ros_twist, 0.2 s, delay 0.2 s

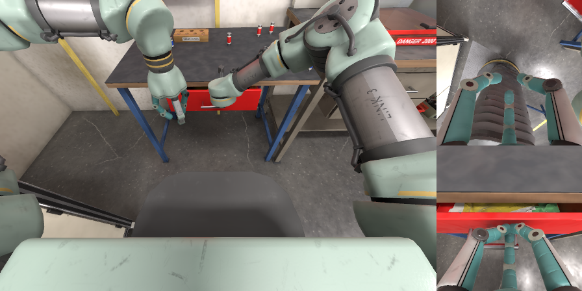R 670 -24 748, 76 1 -65, -32 -87 -38, 0, tips 0 -5 145, 5 4 147, -6 4 147. L 438 114 860, 0 0 -100, 86 -50 0, 32, tips 0 24 146, 21 -12 147, -21 -12 147. Base. Head 0 55. Camera 97 -16 1187, 57 1 -82, 0 -100 -1

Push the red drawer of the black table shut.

right_twist: {linear: {x: 0.022, y: -0.001, z: 0.001}, angular: {x: 0.00, y: -0.09, z: -0.01}}
right_gripper: {position: 0.027}
right_thumb: {thumb_x: 0.000, thumb_y: 0.000, thumb_z: 0.000}
right_index: {index_x: 0.000, index_y: 0.000, index_z: 0.000}
right_middle: {middle_x: 0.000, middle_y: 0.000, middle_z: 0.000}
left_twist: {linear: {x: 0.000, y: 0.000, z: 0.000}, angular: {x: 0.00, y: 0.00, z: 0.00}}
left_gripper: {position: 0.032}
left_thumb: {thumb_x: 0.000, thumb_y: 0.000, thumb_z: 0.000}
left_index: {index_x: 0.000, index_y: 0.000, index_z: 0.000}
left_middle: {middle_x: 0.000, middle_y: 0.000, middle_z: 0.000}
cmd_vel: {linear: {x: 0.000, y: 0.000}, angular: {z: 0.00}}
head: {pan: 0.00, tilt: 0.00}
